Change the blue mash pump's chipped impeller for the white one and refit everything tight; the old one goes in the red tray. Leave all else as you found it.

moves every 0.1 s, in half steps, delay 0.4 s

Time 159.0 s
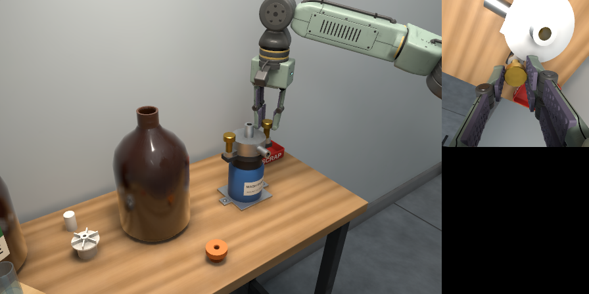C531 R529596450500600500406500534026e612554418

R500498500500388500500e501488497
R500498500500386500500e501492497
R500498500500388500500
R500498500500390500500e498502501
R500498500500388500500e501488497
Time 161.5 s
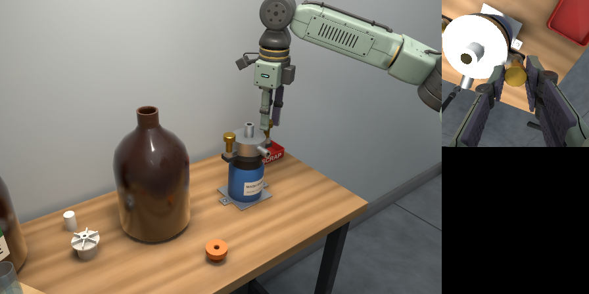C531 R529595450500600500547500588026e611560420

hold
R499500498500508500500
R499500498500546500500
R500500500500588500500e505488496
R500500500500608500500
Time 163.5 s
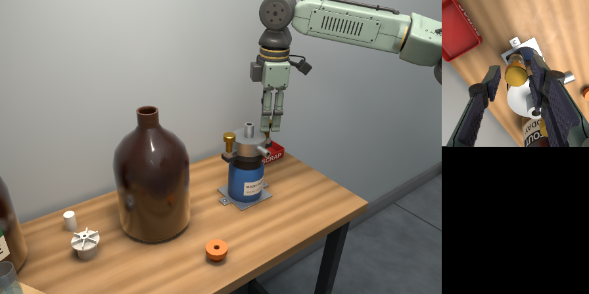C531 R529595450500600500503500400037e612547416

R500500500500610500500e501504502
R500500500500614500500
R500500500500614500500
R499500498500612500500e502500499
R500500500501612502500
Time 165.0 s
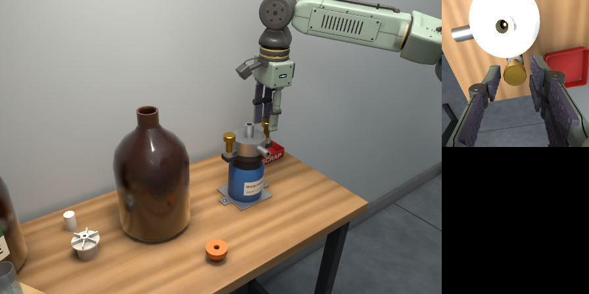C531 R529595450500600500461500592037e612546415

hold
hold
hold
hold
R499500503500492500500
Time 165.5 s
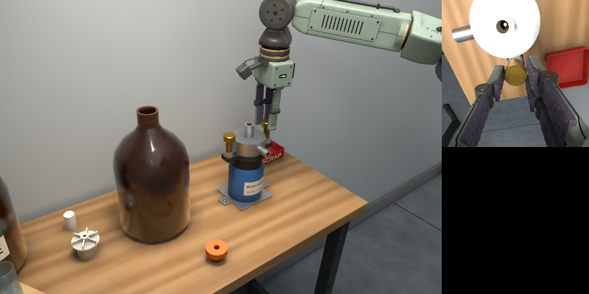C531 R529595450500600500461500592027e612546415

R499500503500452500500
R498500501500412500500e501520508
R498500501500392500500
R500500500500388500500e499522509
R500500500500386500500
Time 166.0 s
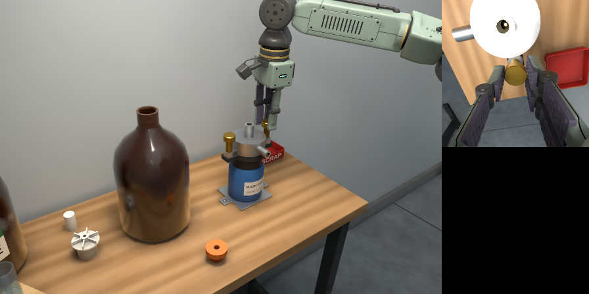C531 R529595450500600500459500591026e612546415

R500500500500384500500e499522509
R498500501500388500500
R500500500500388500500e496520508
R500500500500390500500
R500500500500386500500e496518506
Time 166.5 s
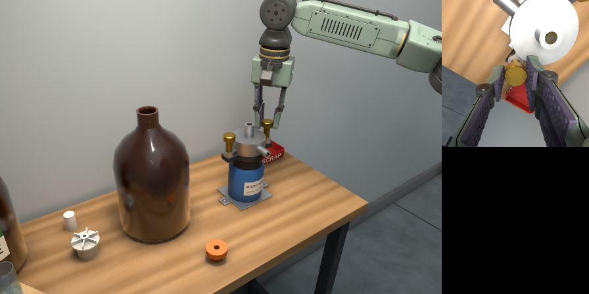C531 R529595450500600500402500520026e612552418

R500500500500390500500e496504501
R500500500500388500500e501486496
R500498500500388500500
R500498500500388500500e497508503
R500498500500386500500e499506503
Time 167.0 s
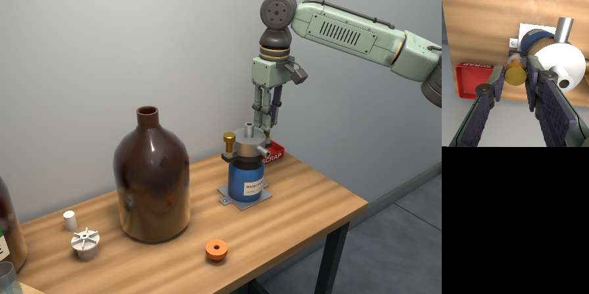C531 R529595450500600500433500426026e611557419

R500498500502386499500e501490497
R500498500502386499500e501492497
R501498502500388500500
R501498502500390500500e499508503
R501498502500388500500e502486495
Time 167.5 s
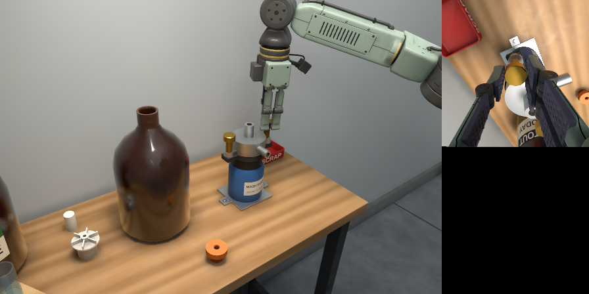C531 R529595450500600500530500405026e611558420

R501498502502390499500e502486495
R501498502502390499500
R501498502500388500500e499508503
R501498502500386500500e503490497
R501498502500392500500e503490497
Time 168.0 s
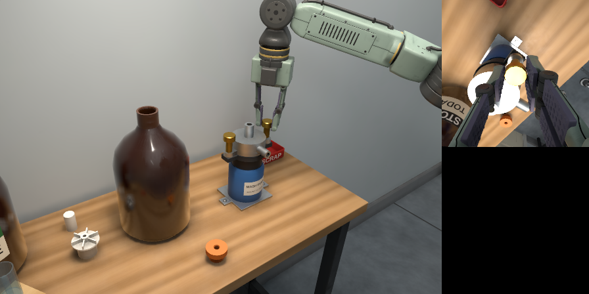C531 R529595450500600499598500479026e611557419

R501496502501402502500
R501494502500440500500
R500494500502478499500
R498494501
hold
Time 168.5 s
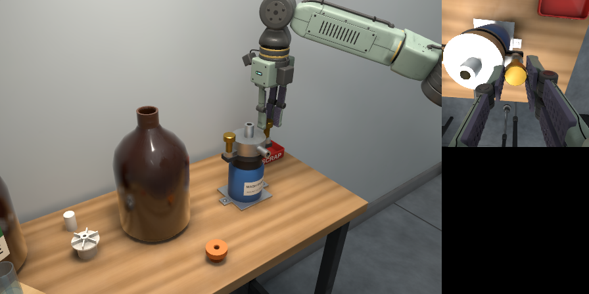C531 R529595450500600500569500572026e611557419

hold
hold
R502494499500506500500
R504486499500512500500
R516480492500522500500e516482492
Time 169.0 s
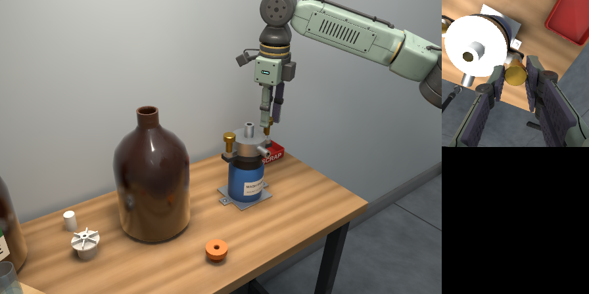C531 R529594450500600500547500588026e610557420

R530484483500532500500e533484490
R548504474498536501500e555496489
R557532469498536501500e570510488
R558556471498540501500e573522489
R554570472498540501500e566528489
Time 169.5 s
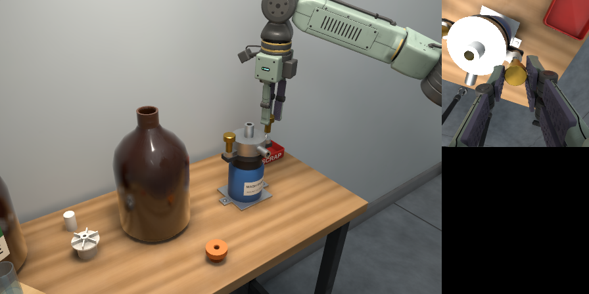C531 R530591450500600500555500584026e612556419

R546578475497538499500e557528488
R542584476499538498500
R538584480500538500500
R534582482500538500500e541534490
R527576486500538500500e533528490
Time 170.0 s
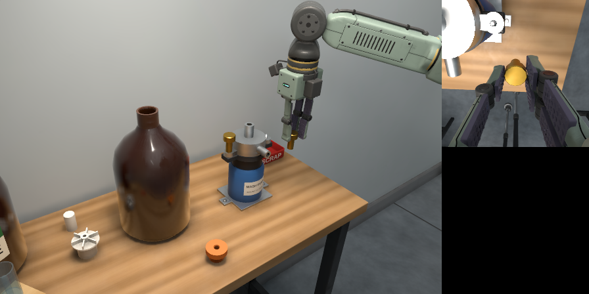C531 R543599443499600500579500562026e629559416

R521570488500536500500e524524491
R513554493498532501500
R506536498500528500500
R500518500500518500500
R500510500500512500500
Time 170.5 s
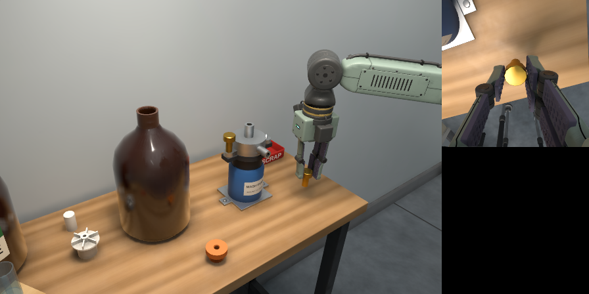C531 R554623437500600500596500527026e641568413

R500504500
hold
hold
R500504500500500500518
hold
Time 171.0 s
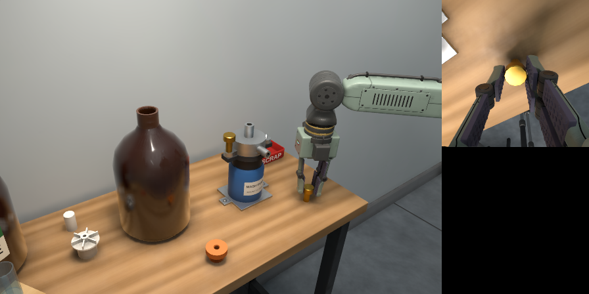C531 R556632436500600500600500505026e643571412

hold
hold
hold
R500500500
R500492500500502500500
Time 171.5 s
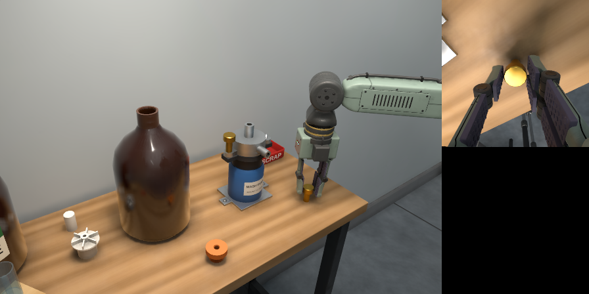C531 R556633436500600500600500504033e643572412

R500480500500508500500
R497458499500518500500
R490436495499528498500e487458500
R478418491500534500500e477442500
R468414488500536500500
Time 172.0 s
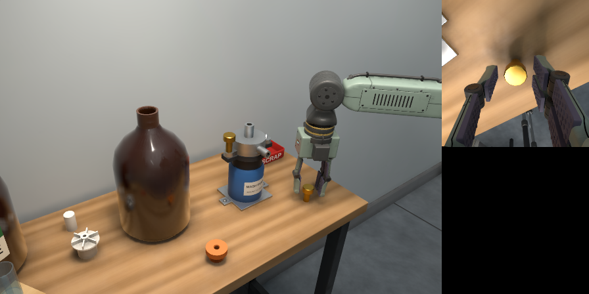C531 R556632436500600500600500503044e643571412

R459414487500538500500
R451414488500538500500e451446505
R445418488500540500500e444442503
R439422490500540500500e437446503
R432430493500538500500e431454503
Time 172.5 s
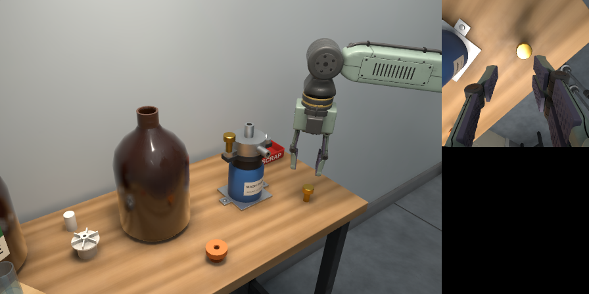C531 R551612434500600500597500475044e639561412

R426438495500538500500e425460504
R418450497500540500500e415486511
R414466503500538500500
R409488507500538500500
R412508510500538500500
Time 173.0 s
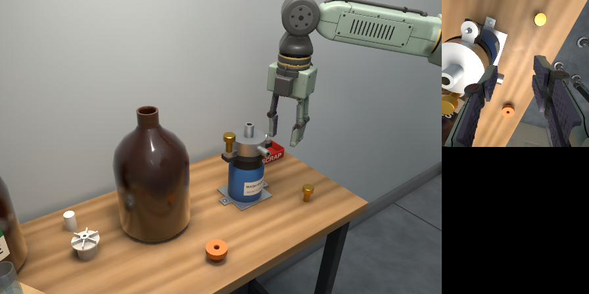C531 R534592431500600500581500442044e624547413

R430528512501536502500
R453544511501532502500e463512505
R475546507503526501500e484510504
R491536503503518501500e499510504
R498522501501510502500e506510504
